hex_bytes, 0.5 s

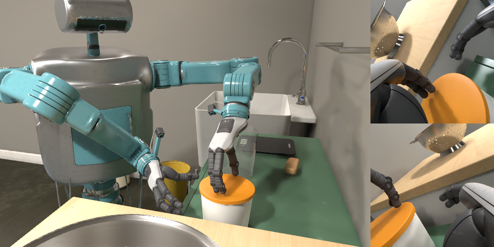R 13 362 626, 92 29 -26, -28 0 -96, 96, tips 15 -31 112, 21 124 112, 4 124 114. L 94 314 601, 16 98 -11, 52 1 85, 78, tips 15 0 125, 21 -92 126, 4 -94 125. Camera 1231, 0 29 96, 100 1 0

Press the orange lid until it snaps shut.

8008008008008008000008008008008008008008008008008177F38968008008003137FC7F07FF8028017FE800812800
